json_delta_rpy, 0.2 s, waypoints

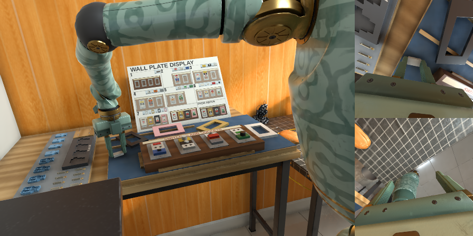R 465 -241 113, 0 0 -100, 0 -100 0, 110. L 257 664 41, 0 0 -100, 61 -79 0, 33. Base. Camera -437 348 408, 93 14 -34, 12 -99 -8

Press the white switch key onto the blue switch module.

{"right": {"position": {"x": 0.0, "y": -1.0, "z": -0.6}}, "left": {"position": {"x": -19.1, "y": -69.3, "z": 40.2}, "rotation": {"roll": -0.5, "pitch": -0.1, "yaw": -7.9}, "grip": 0.20}, "base": {"forward": 0.2, "left": 0.2, "turn_left": 0.0}}
